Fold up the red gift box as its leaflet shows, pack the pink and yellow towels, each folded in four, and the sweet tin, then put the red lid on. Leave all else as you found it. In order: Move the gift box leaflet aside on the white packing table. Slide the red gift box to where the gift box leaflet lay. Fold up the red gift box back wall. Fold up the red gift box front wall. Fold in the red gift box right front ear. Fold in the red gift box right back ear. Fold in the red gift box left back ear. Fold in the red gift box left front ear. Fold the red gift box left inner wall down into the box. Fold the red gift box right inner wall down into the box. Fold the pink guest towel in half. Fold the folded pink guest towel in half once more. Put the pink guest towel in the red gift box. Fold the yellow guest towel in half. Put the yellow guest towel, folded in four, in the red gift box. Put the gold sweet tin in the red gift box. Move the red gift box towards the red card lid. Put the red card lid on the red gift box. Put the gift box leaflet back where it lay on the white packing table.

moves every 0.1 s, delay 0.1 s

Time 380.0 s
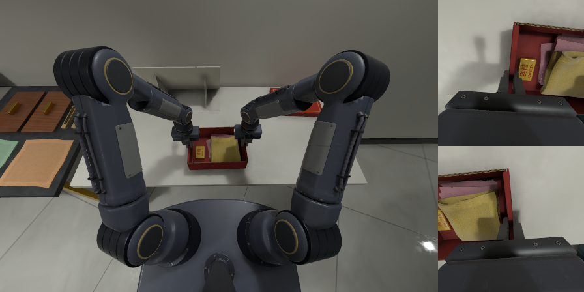C560 R529675354500600500600500504009e561555318 L464675351500600500600500504009e445551313 E500560

hold
hold
L500499500
hold
hold
B500499500
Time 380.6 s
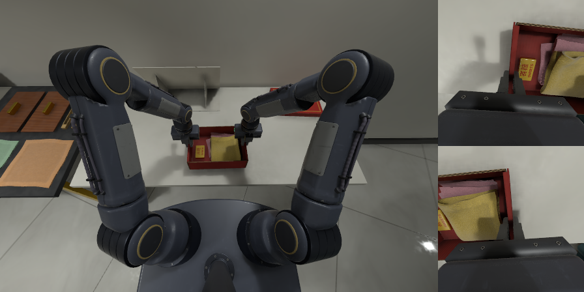C560 R529674354500600500600500504009e562554317 L464674351500600500600500504009e445550312 E500560

B501492499
B502483498
R502499499 B503478498
B502484499
hold
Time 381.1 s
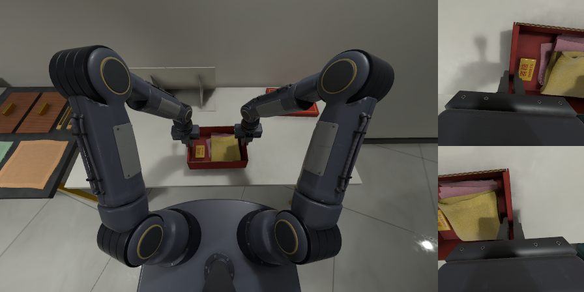C560 R529674354500600500600500504009e560554316 L464674351500600500600500504009e443550312 E500560

B500499499
B500499499
B501497500
B501496500
B501494499
